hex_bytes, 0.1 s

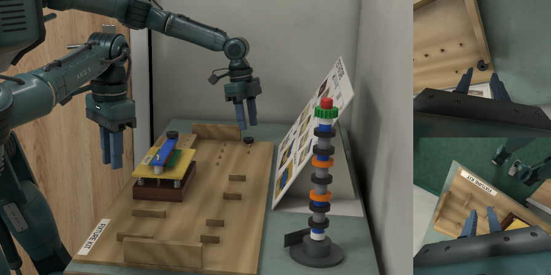R -175 400 1082, 0 100 1, -59 0 80, 23. L 118 490 1623, 17 98 -13, 61 0 79, 41. Base. Camera 557, 0 31 95, 100 -1 0

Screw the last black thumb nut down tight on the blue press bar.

800800800800800800CA280A808849800800800A07800800800
